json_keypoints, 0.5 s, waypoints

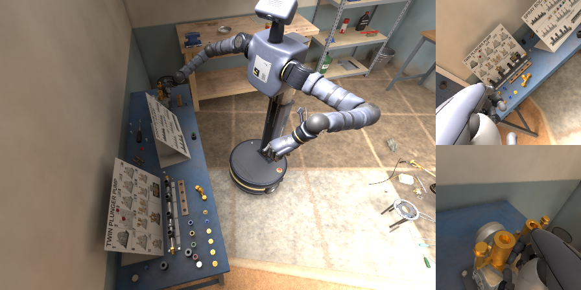R 552 -535 892, 36 4 -93, 24 -97 5, 1, tips 18 35 107, 18 58 108, 7 43 74, -10 40 66, -21 39 60. L 419 460 1153, 0 0 -100, -88 48 0, 23, tips 17 -21 106, 16 -73 108, 6 -44 74, -10 -40 66, -21 -39 60. Base. Camera 874 774 1860, -32 -55 -77, -84 54 -4
{"right": {"points": [508.6, -540.0, 1003.9, 549.3, -525.0, 891.5, 554.3, -545.2, 892.5], "thumb": [17.7, 34.8, 107.1], "index": [18.2, 58.3, 108.1], "middle": [6.7, 43.1, 73.6], "ring": [-9.7, 40.5, 66.5], "little": [-21.0, 38.7, 59.8]}, "left": {"points": [418.1, 460.2, 1273.5, 399.7, 470.1, 1153.4, 437.4, 449.7, 1153.6], "thumb": [16.8, -20.6, 106.3], "index": [16.4, -73.2, 107.9], "middle": [6.4, -43.7, 73.8], "ring": [-9.8, -40.4, 66.0], "little": [-21.1, -38.8, 59.9]}, "base": [0.0, 0.0, 0.000]}

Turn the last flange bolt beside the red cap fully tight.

{"right": {"points": [509.7, -540.4, 1003.2, 550.3, -525.8, 890.8, 555.1, -545.2, 891.8], "thumb": [18.7, 47.7, 99.5], "index": [21.0, 42.6, 100.2], "middle": [6.7, 43.1, 71.6], "ring": [-9.7, 40.5, 63.5], "little": [-21.0, 38.7, 57.8]}, "left": {"points": [418.6, 460.0, 1273.3, 400.1, 470.0, 1153.3, 437.8, 449.5, 1153.4], "thumb": [16.9, -20.7, 106.3], "index": [16.3, -72.7, 107.6], "ring": [-9.8, -40.4, 65.7], "little": [-20.9, -38.7, 59.9]}}
